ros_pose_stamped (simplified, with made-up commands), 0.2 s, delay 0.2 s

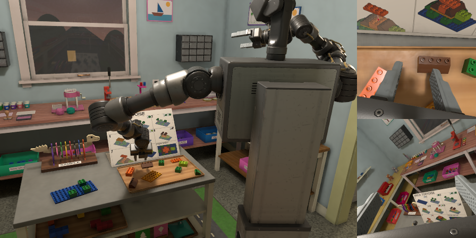R 487 33 696, 55 82 -16, 71 -56 -43, 110. L 438 520 76, 56 12 -82, 21 -98 0, 42. Base. Camera -878 341 738, 95 -2 -31, -1 -100 2
right_pose: {position: {x: 0.4873, y: 0.0332, z: 0.6960}, orientation: {x: -0.737, y: -0.198, z: -0.488, w: 0.424}}
right_gripper: {position: 0.1100}
left_pose: {position: {x: 0.4382, y: 0.5197, z: 0.0759}, orientation: {x: -0.949, y: -0.102, z: -0.296, w: 0.031}}
left_gripper: {position: 0.0418}
base: {forward: 0.0000, left: 0.0000, turn_left: 0.000}

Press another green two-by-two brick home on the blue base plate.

right_pose: {position: {x: 0.4875, y: 0.0332, z: 0.6958}, orientation: {x: -0.737, y: -0.198, z: -0.488, w: 0.424}}
left_pose: {position: {x: 0.4900, y: 0.4339, z: 0.0654}, orientation: {x: -0.954, y: -0.034, z: -0.298, w: 0.011}}
